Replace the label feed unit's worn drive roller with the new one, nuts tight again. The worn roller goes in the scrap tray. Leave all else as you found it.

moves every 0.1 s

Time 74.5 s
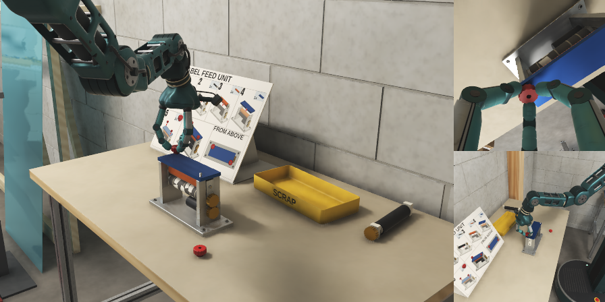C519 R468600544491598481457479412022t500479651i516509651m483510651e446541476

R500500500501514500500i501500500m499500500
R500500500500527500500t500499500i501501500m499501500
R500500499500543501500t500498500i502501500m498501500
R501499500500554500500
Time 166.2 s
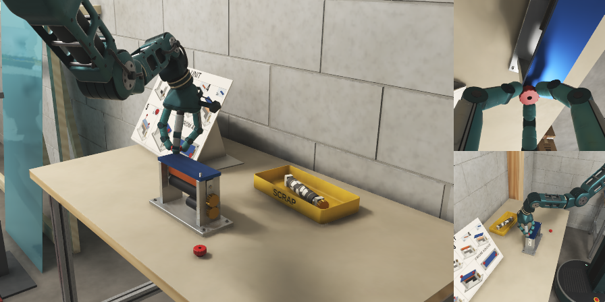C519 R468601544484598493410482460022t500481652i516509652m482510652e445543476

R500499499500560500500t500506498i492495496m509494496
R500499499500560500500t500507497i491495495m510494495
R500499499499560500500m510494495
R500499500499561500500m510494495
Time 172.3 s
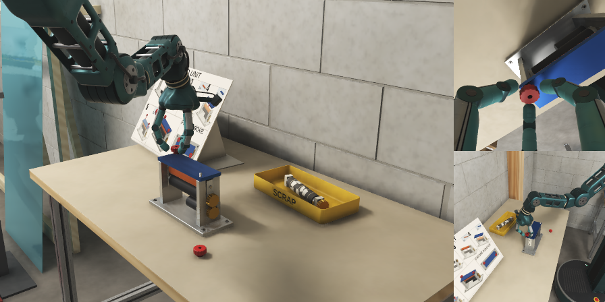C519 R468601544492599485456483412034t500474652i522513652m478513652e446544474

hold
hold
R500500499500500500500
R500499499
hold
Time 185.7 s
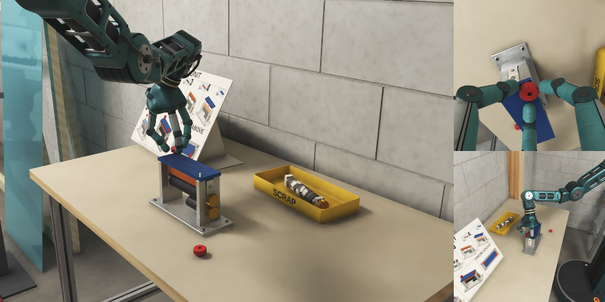C519 R467600543518598499598482492033t500475652i521512652m479512652e452535481

R500499499500442500500i501501500
R500499499499442500500m499500500
R500500499499442500500
R500500499500442500500
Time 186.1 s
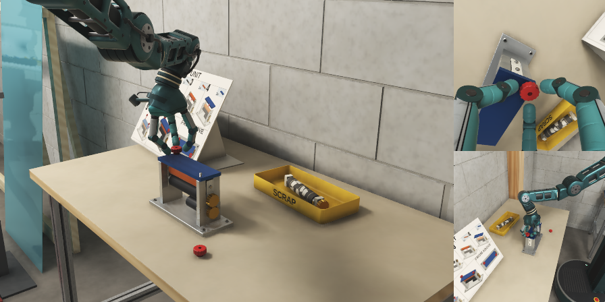C519 R468600543513598512571482569034t500474652i522513652m478513652e452527487

R501500499500442500500
R501499500500442500500
R500499500499441500500
R500500500499442500500
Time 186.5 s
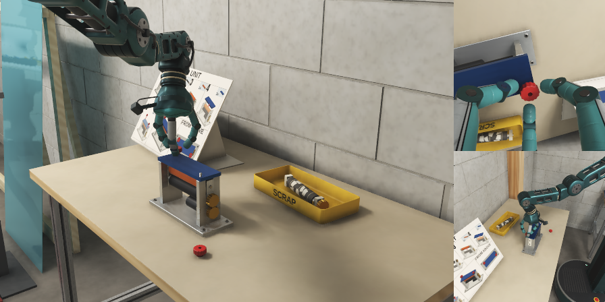C519 R468600543499598518494482598035t500474652i522513652m478513652e449526489

R501500501500442499500
R500501501501442499500
R500501500500442500500
R500501500500442500500
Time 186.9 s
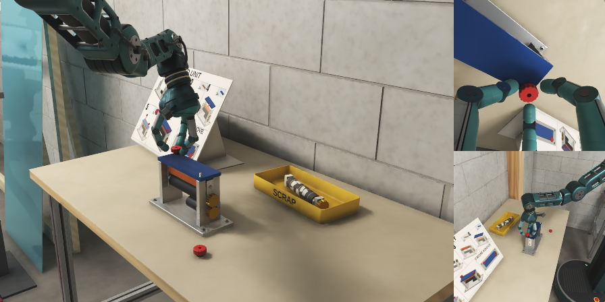C519 R468600544486598511422482560035t500474652i522513652m478513652e446533484

R500501501500442500500
R500502501500446499500
R501501500500466499500
R500501499501487499500
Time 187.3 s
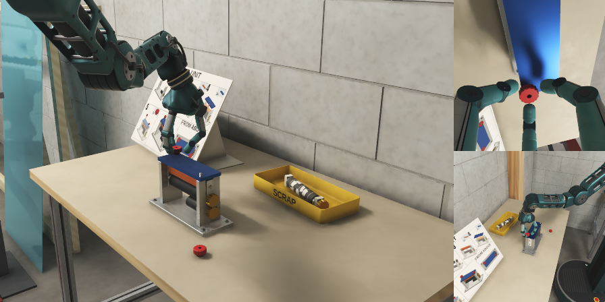C519 R468601544483598499402483495035t500474652i522513652m478513652e444540479

R500500500501498500500
hold
hold
Rt500502500i498499500m502499500
Rt500504500i496498500m504498500
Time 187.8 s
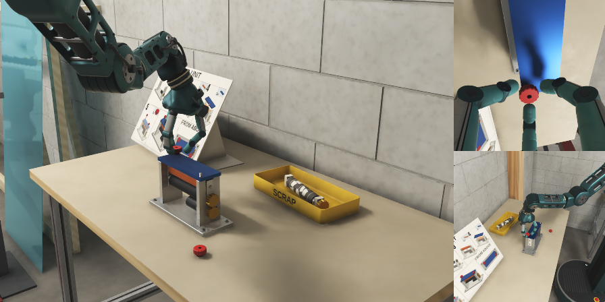C519 R468601544483599499402483493033t500475652i521512652m479512652e444540479

hold
Rt500504500i496498500m504498500
Rt500502500i499499500m501499500
Rt500502499i496498498m504498498
Rt500504498i493496497m507496497
Rt500502499i497498498m504498498
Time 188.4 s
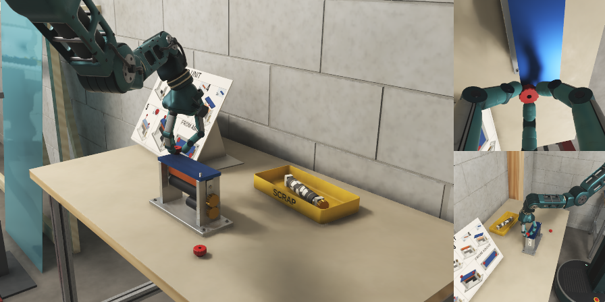C519 R468601544483599499402483493023t500480652i516509651m482510652e444540479

R500500500500502500500t500502499i497498499m505497498
R500500499500513500500t500503499i496498498m506497498
R500500499500527500500t500504499i495497498
R500500499500541500500m506496497
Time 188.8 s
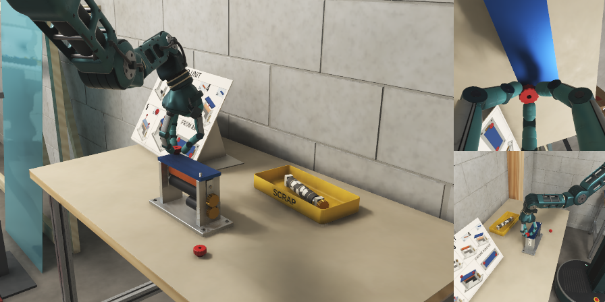C519 R468601544483598504403483519023t500480652i516509651m482510652e444539480

R499500499500552500500
R499500499500557501500t500504498
R499500499499558501500t500505497i494496497m507495496
R499500499499558500500i493496497m509495496
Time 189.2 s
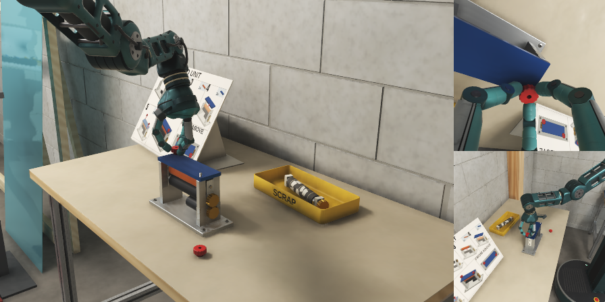C519 R467601544491598515449482584022t500480651i516509651m483510652e447531486

R499500499499558500500t500506497i492495496
R499499499500558500500t500506498i493496496
R500499499500559500500
R500500500500559500500
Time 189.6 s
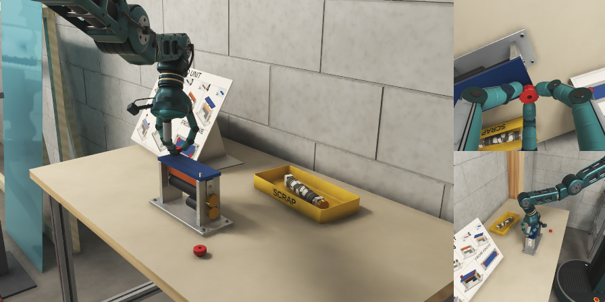C519 R467601544506598517530482594022t500481651i516509651m483510652e450524489

R500499500500558501500
R500499500501558501500
R500500500501558500500
R500500500500558500500
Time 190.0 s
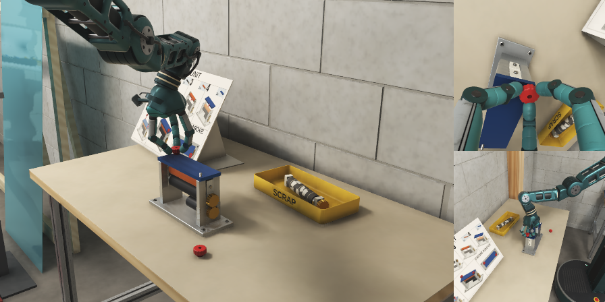C519 R467601544517598506590482539022t500481651i517510651m483510652e452528486

R500500501500559500500
R501500501501559500500
R501500500501559500500
R501500500501558499500
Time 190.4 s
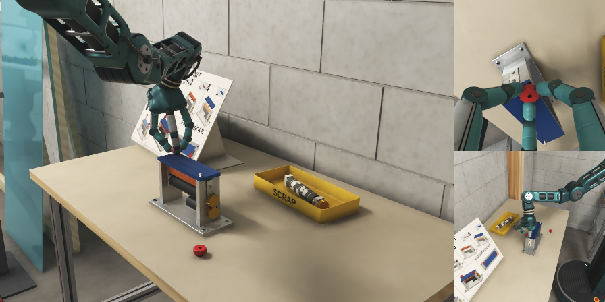C519 R467601544515598491589483458022t500481651i517510651m483510652e452536480

R501500500501559499500t500505498i491495496
R502500500501559499500
R502500500501559499500
R503500500501559498500
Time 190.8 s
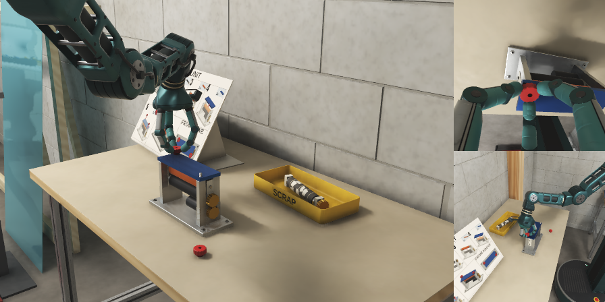C519 R467601544503598482527482406022t500480651i518510651m484509651e449542475

R503500500501555498500
R502500501501536498500i490494495m506497497
hold
hold
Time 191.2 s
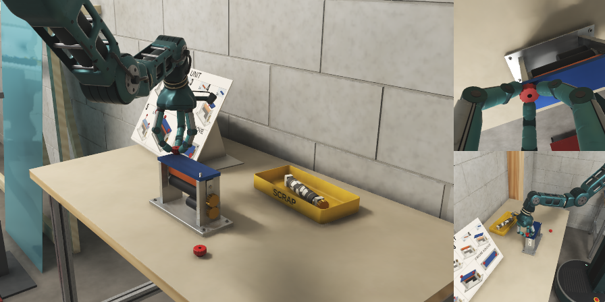C519 R467601544497598483486482403022t500480652i517510651m484509651e447544474

hold
Ri491494496
hold
Rt500503498i496497498m504498498
Rt500499500i500500499m501500500
Ri501500500m499500500
Rt500498500i501501500m499501500
Rt500498500i502501500m498501500
Rt500497500i502501500m498501500
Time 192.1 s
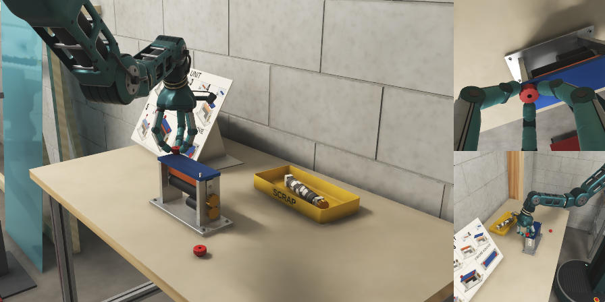C519 R467601544498598483486483403027t500477652i519511651m481511652e447544474

Rt500497500i503502500m497502500
Rt500497500m496502500
Rt500498501i503502501
Rt500498501
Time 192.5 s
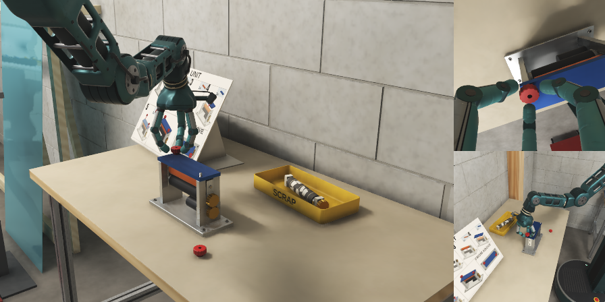C519 R467601544498598483486483403035t500474652i522513652m478513652e447544474

Ri502501501m498501501
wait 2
R500490499t500495500i504502500m496502500
R502481500501496500500
R507482501504479501500
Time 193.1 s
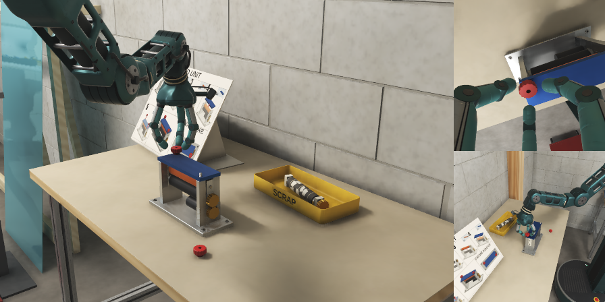C519 R468597544498599483488483402043t500470653i525515652m474515652e447544474

R512488501507462502500t500499500
R516492501508454502500
R517493502507452501500
R517494503507451499500
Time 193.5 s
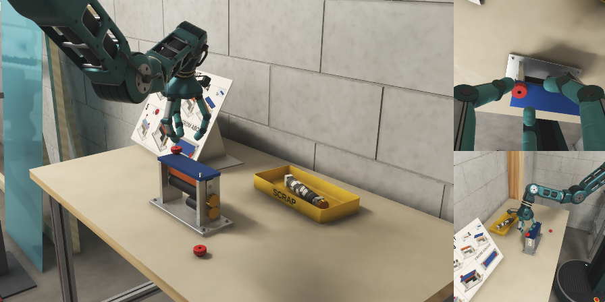C519 R473593545503600493540492409046t500469653i527515652m473516652e454543473

R516494503507451498500
R516495502506452496500
R516495501506452494500
R515496500505452493500
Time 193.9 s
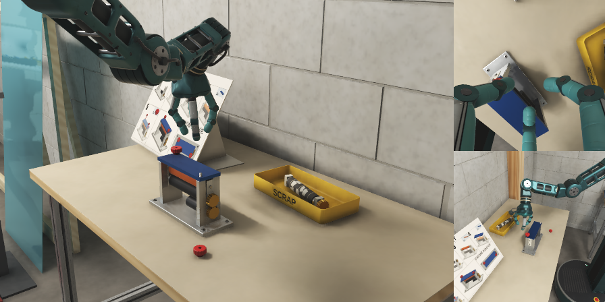C519 R481591546509599508593495465046t500469653i527515652m473516652e461535477

R514497500504452492500
R514498500503453490500
R513499500502453489500
R512501499500453488500
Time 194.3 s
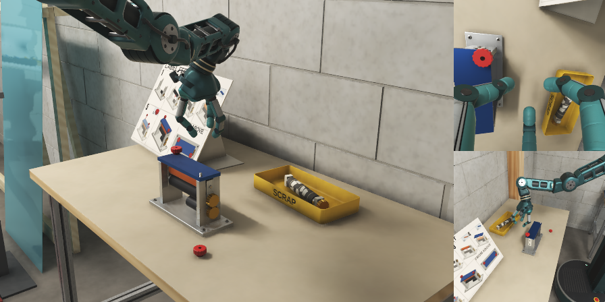C519 R487590546512597521593481532046t500469653i527515652m473516652e464526482

R511502498499452487500
R510503497497452487500
R508504496495453488500
R507504494494453489500
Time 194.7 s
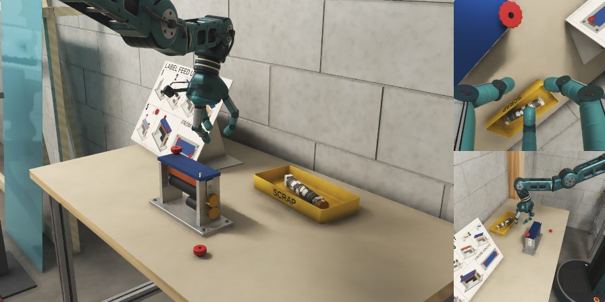C519 R491591545513596526546471584046t500469653i527515652m473516652e463521486

R505504492493453489500
R503504488491453490500
R502503486490453492500
R500502483490453494500
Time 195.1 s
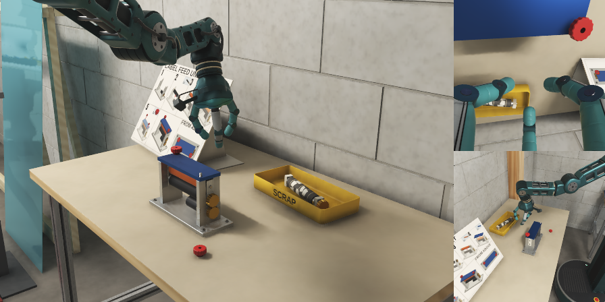C519 R493593540508597522478480595046t500469653i527515652m473516652e458528484

R498502481490452495500
R496501478490452497500
R495500476490452498500
R494499473492452498500
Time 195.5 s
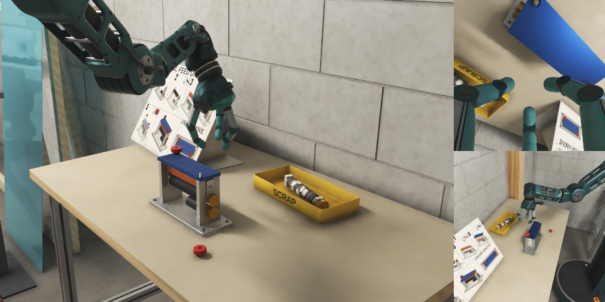C519 R492593531501599511420494560046t500469653i527515652m473516652e452542475

R493498472494451499500
R493497470495452500500
R493497470496452500500
R493497470496452501500
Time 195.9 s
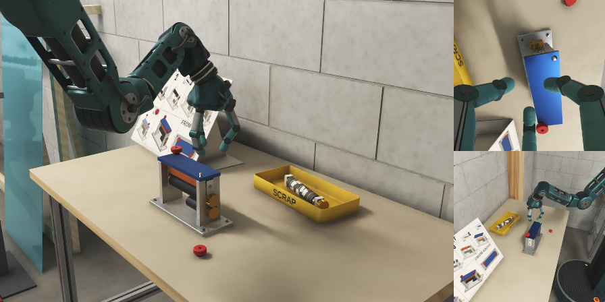C519 R489592519497600503400497493046t500469653i527515652m473516652e447555459

R494497473497456502500
R496498483498473501500
R499500494499490500500
hold
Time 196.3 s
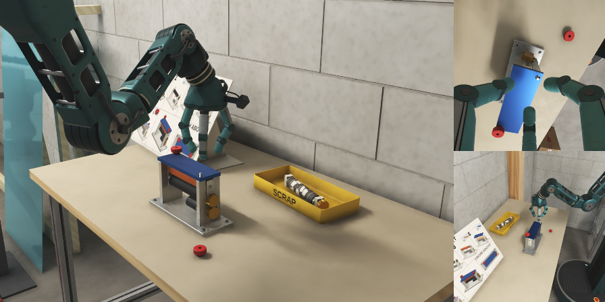C519 R487591511496600498412495453046t500469653i527515652m473516652e446559451

hold
R500500500
hold
B496500496
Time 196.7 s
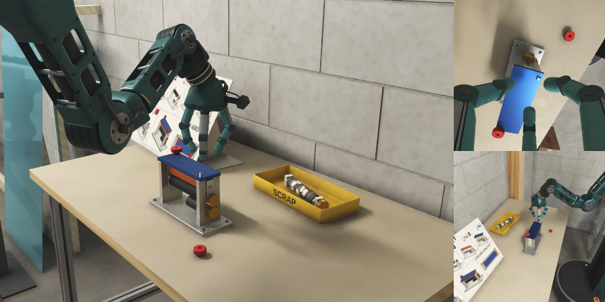C519 R487591511496600498412495453046t500469653i527515652m473516652e446559451

B483500487
B467501474
B455502463
R497496493 B450502459
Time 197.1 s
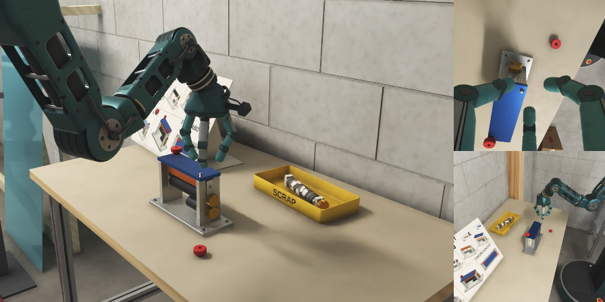C519 R488592498495600497409494460046t500469653i527515652m473516652e442559439

B453502463
B464501472
B482500485
R503504508
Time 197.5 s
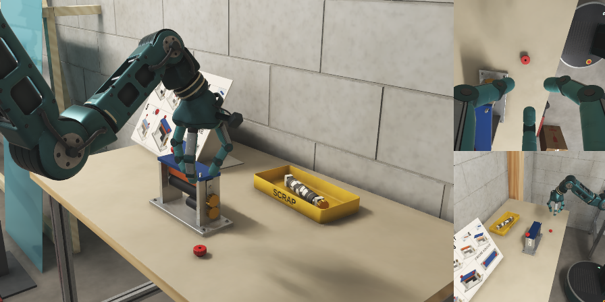C519 R485590477496600499406496467046t500469653i527515652m473516652e436559425

hold
hold
hold
hold
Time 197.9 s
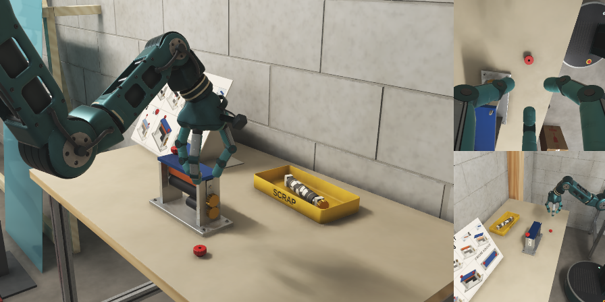C519 R486591479495600498406495467046t500469653i527515652m473516652e436559425

hold
hold
hold
hold
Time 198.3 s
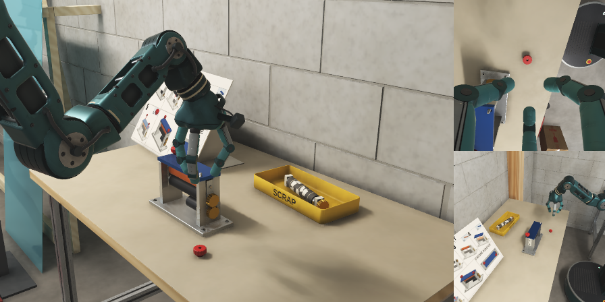C519 R486591479495600498406495467046t500469653i527515652m473516652e436559425

hold
R499509498
R499521499
R499533500
